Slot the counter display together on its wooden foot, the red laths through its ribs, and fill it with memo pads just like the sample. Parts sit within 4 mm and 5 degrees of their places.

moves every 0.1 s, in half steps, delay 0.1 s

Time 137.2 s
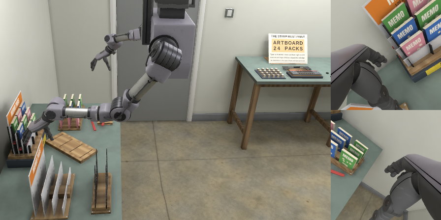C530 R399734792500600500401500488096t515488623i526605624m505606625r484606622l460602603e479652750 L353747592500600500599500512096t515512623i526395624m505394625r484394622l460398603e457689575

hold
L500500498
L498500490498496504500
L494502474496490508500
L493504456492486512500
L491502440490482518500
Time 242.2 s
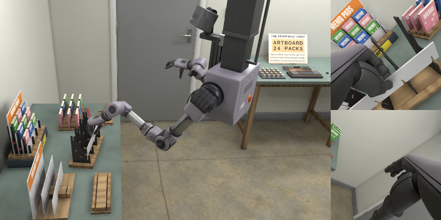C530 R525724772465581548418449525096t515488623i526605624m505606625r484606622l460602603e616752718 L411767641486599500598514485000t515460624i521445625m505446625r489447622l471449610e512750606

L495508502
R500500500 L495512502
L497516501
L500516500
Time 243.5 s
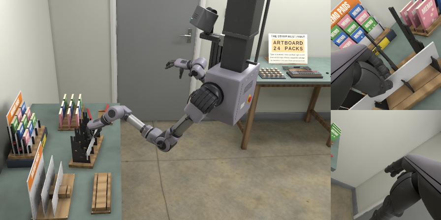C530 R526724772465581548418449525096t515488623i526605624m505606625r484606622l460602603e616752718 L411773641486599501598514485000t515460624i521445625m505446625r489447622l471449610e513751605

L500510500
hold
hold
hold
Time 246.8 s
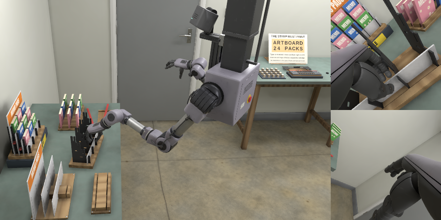C530 R526724772465580548418449525096t515488623i526605624m505606625r484606622l460602603e616752718 L411779641487599501598512485013t515467624i522439625m505439625r488439622l469437609e513752604

L513478500
L515482499
L518480498
L520480492499498502500
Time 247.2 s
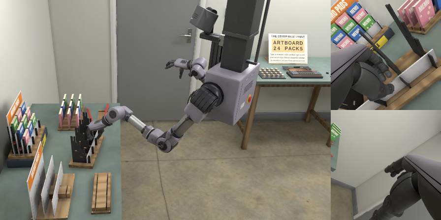C530 R526724772465581548418449525096t515488623i526605624m505606625r484606622l460602603e616752718 L413774641487599501598513485014t515467624i522439625m505439625r488439622l469437609e514752605

L521480484499496502500
L522478474499494504500
L518474466500492506500
L514474454500492506500
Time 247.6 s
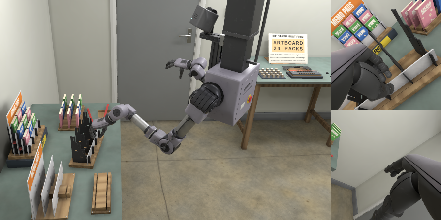C530 R526724772465581548418449525096t515488623i526605624m505606625r484606622l460602603e616752718 L418769637485599500598515487014t515467624i522439625m505439625r488439622l469437609e518754603

L507472439500490506500
L496472416497488508500
L485472397497486509500
L470474386499488510500
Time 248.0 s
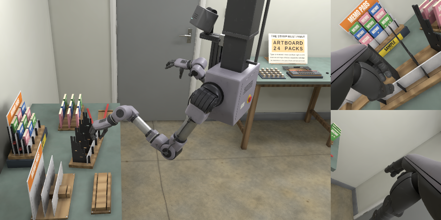C530 R526724772465581548418449525096t515488623i526605624m505606625r484606622l460602603e616752718 L419763624480598498598520495014t515467624i522439625m505439625r488439622l469437609e519757593

L460482386499490508500
L451488385499492508500
L448496388501492509500
L446502390501494509500
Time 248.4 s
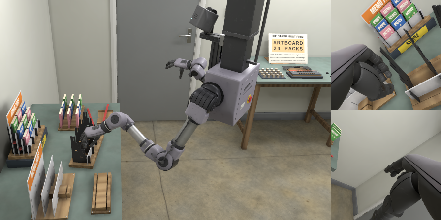C530 R525724772465581548418449525096t515488623i526605624m505606625r484606622l460602603e616752718 L410759599473596496596527502014t515467624i522439625m505439625r488439622l469437609e513753566

L441508390499494508500
L441512392499496508500
L439518396501498509500
L441526396501498509500
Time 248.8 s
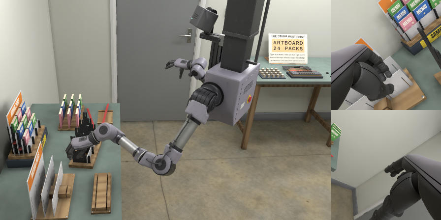C530 R525724772465581548418449525096t515488623i526605624m505606625r484606622l460602603e616752718 L398760575468595495594532506014t515467624i522439625m505439625r488439622l469437609e508740543

L447530403501498509500
L459528424500500506500
L475522451
L486514478499500502500
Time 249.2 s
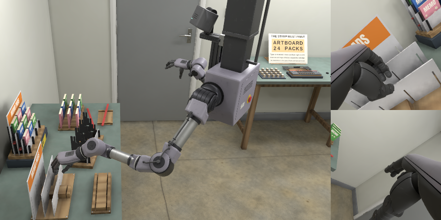C530 R525724772465581548418449525096t515488623i526605624m505606625r484606622l460602603e616752718 L386765554463593495593537507014t515467624i522439625m505439625r488439622l469437609e505733535

hold
hold
hold
L502510501
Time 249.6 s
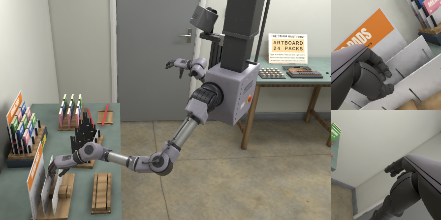C530 R526724772465580548418449525096t515488623i526605624m505606625r484606622l460602603e616752718 L385767552463593495592538507014t515467624i522439625m505439625r488439622l469437609e505733536

L502522501
L502530501502500501500
L499532502
L499524502
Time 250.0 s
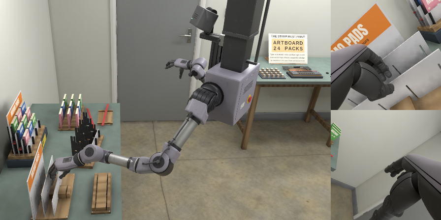C530 R526724772465580548418449525096t515488623i526605624m505606625r484606622l460602603e616752718 L385771552462593496592538507014t515467624i522439625m505439625r488439622l469437609e505735537

L500514500
hold
hold
L500502500t500499500i500501500m500501500r500502500l500502500
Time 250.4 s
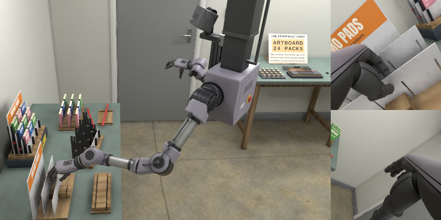C530 R525724772465581548418449525096t515488623i526605624m505606625r484606622l460602603e616752718 L385774552462592496592538507014t515467624i522439625m505439625r488439622l469437609e506736539

Lt500496500i500505500m500505500r500505500l501505500
L500500500r500505500l501505500
Lt500496500i500505500m500505500r501506500l501506500
Lt500496500i500505500m500505500r501506500l501506500
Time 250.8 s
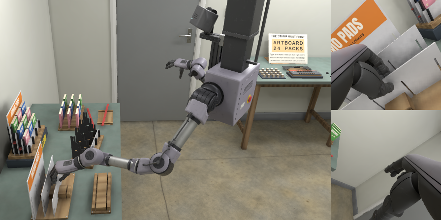C530 R526724772465581548418449525096t515488623i526605624m505606625r484606622l460602603e616752718 L385775552462593496592538507006t515464624i521443625m505443625r488443622l470442609e506737539

Li500505500m500505500l501505500
Lt500501500i500502500m500500499r500501499l501504500
Lt500496498i500502498m500500499r500502499l501503500
Lt501491497i500503498m500501499
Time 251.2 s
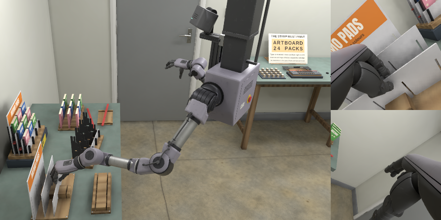C530 R525724772465580548418449525096t515488623i526605624m505606625r484606622l460602603e616752718 L385774552462592496592538507002t515463624i521447626m505446625r489446622l471448610e506736539

Lt501488496i500504498m500502499
Lt501490497i500505498
Lm500502499r500503499
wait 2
L500492500
L500482500501500496500
L496464499502500484500
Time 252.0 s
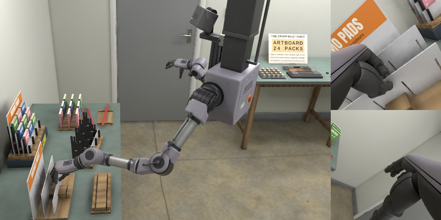C530 R525724772465580548418449525096t515488623i526605624m505606625r484606622l460602603e616752718 L385774552463593496592538507000t515461624i521447625m505446625r489447622l471449610e505736539

L492448499504500472500
L492446499504500470500
L496462501503500473500
L499480502
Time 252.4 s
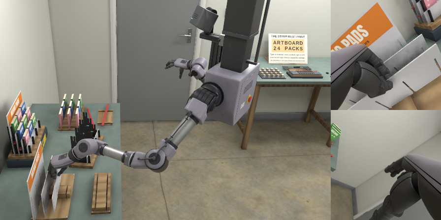C530 R525724772465580548418449525096t515488623i526605624m505606625r484606622l460602603e616752718 L384766552479598498597522508000t515461624i521446625m505446625r489447622l471450610e499730538

L500492500499500496500
hold
L500500500
L499498502
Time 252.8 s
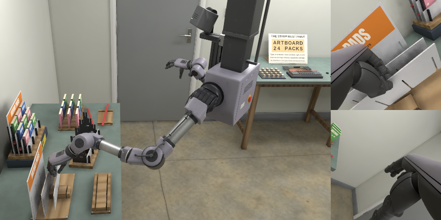C530 R526724772465581548418449525096t515488623i526605624m505606625r484606622l460602603e616752718 L384763552485599498599515508000t515461624i521446625m505447625r489448622l471450610e496728540

L499480508
L497458516503502499500
L494428530503504497500m500503499
L495404545503506497500
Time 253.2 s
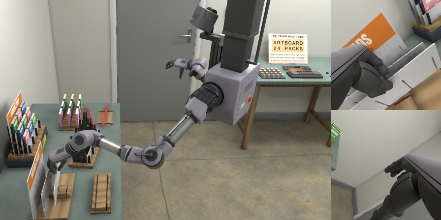C530 R526724772465581548418449525096t515488623i526605624m505606625r484606622l460602603e616752718 L384759554485599499599515507000t515461624i521446625m505447625r489448622l471450610e495727540

L498394559505506498500
L504396567505506498500
L511406576505506498500
L517416584503508497500
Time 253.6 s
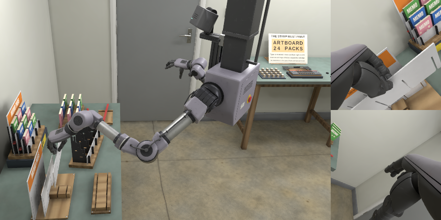C530 R526724772465580548418449525096t515488623i526605624m505606625r484606622l460602603e616752718 L384737566487599503599513504000t515461624i521446625m505447625r489448622l471450610e488723545

L525432598503508497500
L530450606503508499500
L538476609501508498500
L545494613501508498500
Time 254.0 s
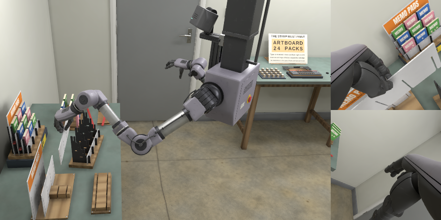C530 R525724772466580548418449525096t515488623i526605624m505606625r484606622l460602603e616752718 L389722586488599506599512498000t515461624i521446625m505447625r489448622l471450610e482725560

L545514612498508499500
L545530613496508501500
L544542611496506501500
L543550606496506501500
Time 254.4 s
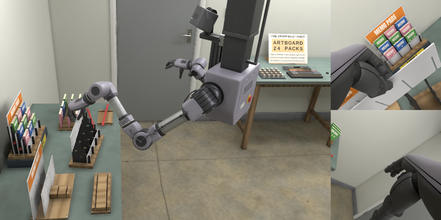C530 R525724772466580548418449525096t515488623i526605624m505606625r484606622l460602603e616752718 L399724611488599505599512492000t515461624i521446625m505447625r489448622l471450610e485733583

L539558601495506502500
L534564597495506502500
L519562579495506502500
L502558560495504502500
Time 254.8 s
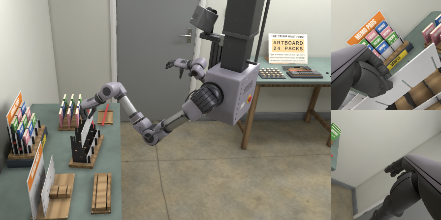C530 R526724772466580548418450525096t515488623i526605624m505606625r484606622l460602603e616752718 L407736633487599502598513488000t515461624i521446625m505447625r489448622l471450610e497741605

L489542532
L485526512
L489512500
hold
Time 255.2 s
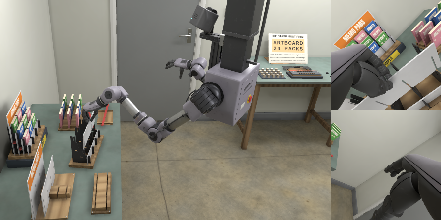C530 R526724772465581548418449525096t515488623i526605624m505606625r484606622l460602603e616752718 L406746641486599500598514486000t515461624i521446625m505447625r489448622l471450610e501742611

hold
hold
L496502501498502499500
L492506499497504497500
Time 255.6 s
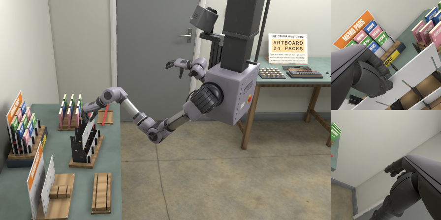C530 R526724772465581548418449525096t515488623i526605624m505606625r484606622l460602603e616752718 L406746641486599500598514486000t515461624i521446625m505447625r489448622l471450610e501742610

L492510499
L496516501499500497500
L499518502501500498500
L500514500m500503498
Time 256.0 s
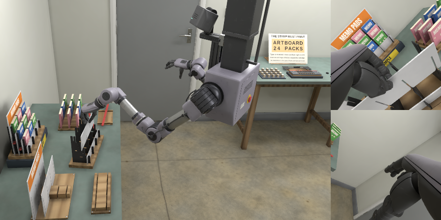C530 R525724772465581548418449525096t515488623i526605624m505606625r484606622l460602603e616752718 L404749641488599499598512484000t515461624i521446625m505447625r489448622l471450610e500741610

hold
hold
hold
hold
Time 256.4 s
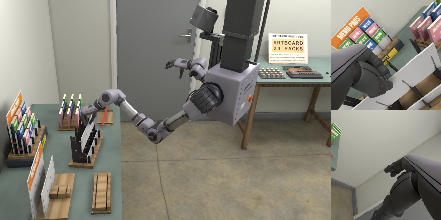C530 R525724772465581548418449525096t515488623i526605624m505606625r484606622l460602603e616752718 L404750641488599500598511484000t515461624i521446625m505447624r489449622l471450610e500742610

hold
L499518502
L499536502501502498500
L502546501
L501546498501500498500
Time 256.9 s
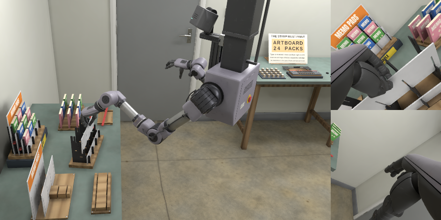C530 R525724772465581548418449525096t515488623i526605624m505606625r484606622l460602603e616752718 L404754642489599500598511483000t515461624i521446625m505447624r489449622l471450610e501743609

L502540501
L500528500
L500520500
L500516500
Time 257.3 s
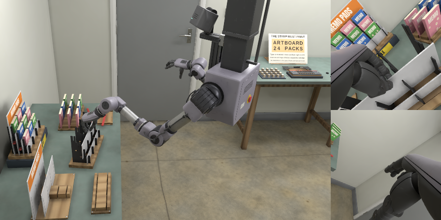C530 R526724772465581548418449525096t515488623i526605624m505606625r484606622l460602603e616752718 L405763641490599500598510483000t515461624i521446625m505447624r489449622l471450610e503745607

L500508500
hold
hold
L500500500
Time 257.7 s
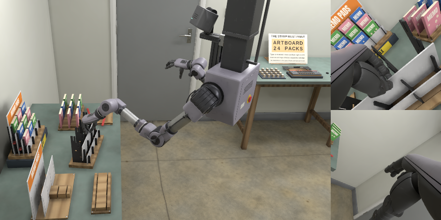C530 R526724772465581548418449525096t515488623i526605624m505606625r484606622l460602603e616752718 L405765641490599500598510483000t515461624i521446625m505447624r489449622l471450610e504746607

hold
L500506500
L500512500
L498520499501500498500
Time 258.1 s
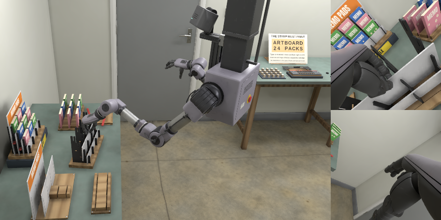C530 R525724772465580548418449525096t515488623i526605624m505606625r484606622l460602603e616752718 L405766641490599500598510483000t515461624i521446625m505447624r489449622l471450610e504746607

L498524499
L499522497
L501516498
L500508500
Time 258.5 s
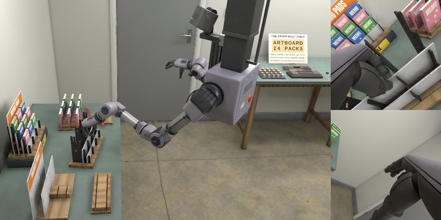C530 R526724772465581548418449525096t515488623i526605624m505606625r484606622l460602603e616752718 L404770641491600500598509483000t515461624i521446625m505447624r489449622l471450610e505746606

hold
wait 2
Lt500496498i500502499m500502499
L502500501t500501500i500501500m500501500r500500501
Li500499500m500499500r500499500l500499500
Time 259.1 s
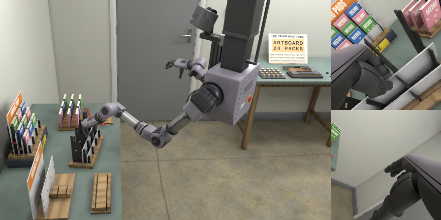C530 R525724772465581548418449525096t515488623i526605624m505606625r484606622l460602603e616752718 L404771641490600500598509483000t515461624i521446625m505448624r489449621l471450610e505746606

L500498500i500499500
Lt500501500i500499500m500498500r500498499l500498500
Li500498500m500498500r500498500l500498500
L500498500t500504500i500496500m500496500r500495500l499496500
Li500496500m500495500l499496500
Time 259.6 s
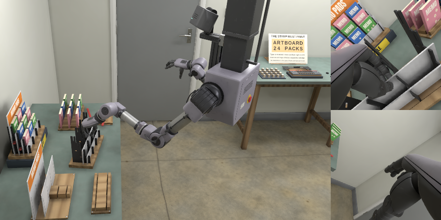C530 R526724772465581548418449525096t515488623i526605624m505606625r484606622l460602603e616752718 L404770641491600500598509483004t515463624i521444625m505445624r489447621l471448610e505746606

Li500496500m500495500r499493500l499495500
Ll499495500
L500498500
L500494500
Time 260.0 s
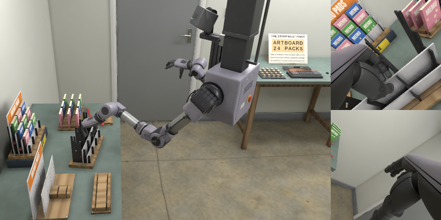C530 R525724772465580548418449525096t515488623i526605624m505606625r484606622l460602603e616752718 L404770641491600500598509483012t515466624i522440625m505440624r488439621l470441610e505746606

L500490500
L502484501
L506478500
L511478500m500500501l499497500
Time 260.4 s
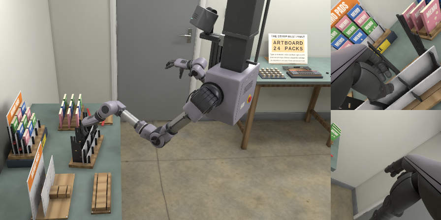C530 R525724772465581548418449525096t515488623i526605624m505606625r484606622l460602603e616752718 L405767641490600501598509484012t515466624i522439625m505440624r488439621l469440610e504746606

L515480499t500501500m500499501
L518480498
L519478494i500499500
L521476488500498500500
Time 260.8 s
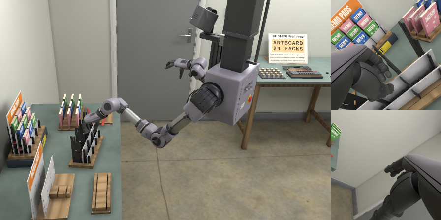C530 R526724772465581548418449525096t515488623i526605624m505606625r484606622l460602603e616752718 L408763641490600501598510483013t515467624i522439625m505439625r488439621l469437610e506747607

L521474482499496502500
L518472474501494504500
L515472465500494506500
L510468448499492508500
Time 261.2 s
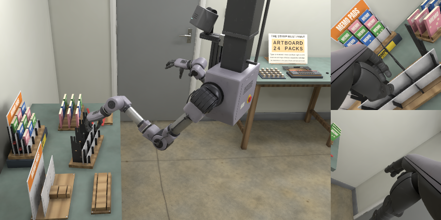C530 R526724772465581548418449525096t515488623i526605624m505606625r484606622l460602603e616752718 L412757636488599500598512487014t515467624i522438625m505439625r488439621l469437610e508749605

L505466432501490509500
L491466410500490511500
L479470393500490511500
L466478386500490511500
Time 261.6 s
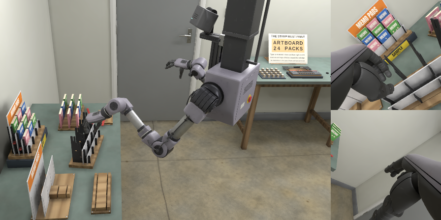C530 R526724772465581548418449525096t515488623i526605624m505606625r484606622l460602603e616752718 L412750619480598500598520494014t515467624i522438625m505439625r488439621l469437610e508751592

L455486387500490511500
L448496388500492511500
L446502390499492508500
L443508391499494508500
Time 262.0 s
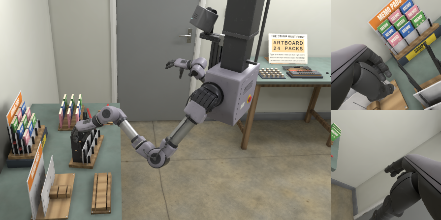C530 R525724772465581548418449525096t515488623i526605624m505606625r484606622l460602603e616752718 L401747594473596498596527500014t515467624i522438625m505439625r488439621l469437610e503746564

L439512391501494509500
L436518393501494509500
L435522396499494508500
L436530399499496508500
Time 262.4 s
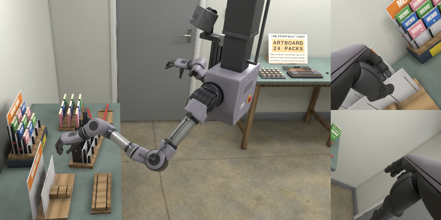C530 R525724772465581548418449525096t515488623i526605624m505606625r484606622l460602603e616752718 L388750571468595497594532505014t515467624i522438625m505439625r488439621l469437610e500735544

L440534405499496508500
L455528429
L470522453498498506500
L485514478
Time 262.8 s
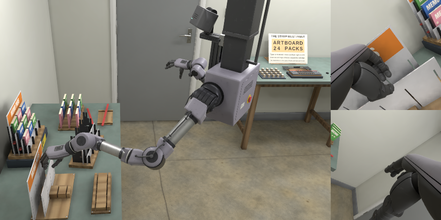C530 R526724772465581548418449525096t515488623i526605624m505606625r484606622l460602603e616752718 L376756552464593496593536507014t515467624i522438625m505439625r488439621l469437610e497730541

hold
hold
hold
hold
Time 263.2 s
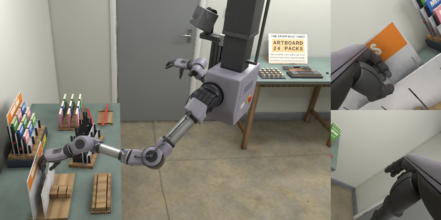C530 R526724772465580548418449525096t515488623i526605624m505606625r484606622l460602603e616752718 L375757551463593495592538507014t515467624i522438625m505439625r488439621l469437610e496730542

L500518500
L500536500
L499538502
L499526502502500501500
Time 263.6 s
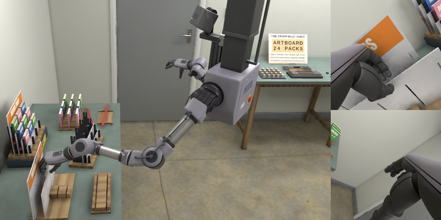C530 R526724772465581548418449525096t515488623i526605624m505606625r484606622l460602603e616752718 L375762551463593495592538507014t515467624i522438625m505439625r488439621l469437610e496731543

L500512500
L501506498
hold
Lm500501500r500501500l501503500
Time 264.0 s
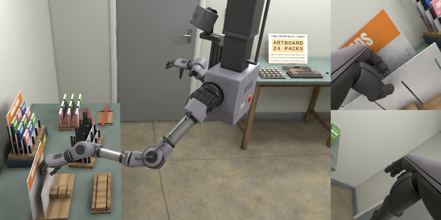C530 R525724772465581548418449525096t515488623i526605624m505606625r484606622l460602603e616752718 L375765551462593496592538507014t515467624i522438625m505439625r488439621l469437610e497733545

Lt500497500i500504500m500505500r500504500l501506500
Lr500504500l501506500
Li500504500m500505500r500505500l501506500
Lt500497500i500504500m500505500r500505500l501506500
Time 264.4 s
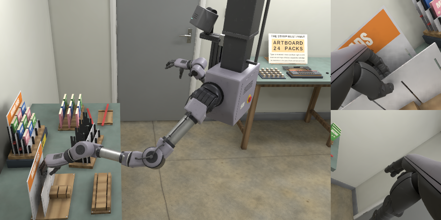C530 R525724772465581548418449525096t515488623i526605624m505606625r484606622l460602603e616752718 L375765551462593496592538507008t515465624i521442625m505443625r488442621l470443610e497733545

Li500504500m500505500r500505500
Lt500497501i500504500m500505500r500505500
Lt500502500i500504500
Lt500499500i500500499m500501500r500501500l500502499
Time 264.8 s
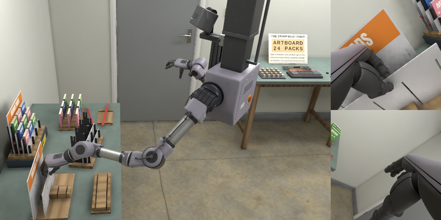C530 R525724772465580548418449525096t515488623i526605624m505606625r484606622l460602603e616752718 L375764551462593496592538507002t515464625i521446625m505448626r489447622l471448610e497733545

Lt501493498i500501499m500501499r500501499
Lt501488496i500503498m500502498r500502499
Li500504499r500502499
Lt501489496i500505498m500504498
Lt501490497
hold
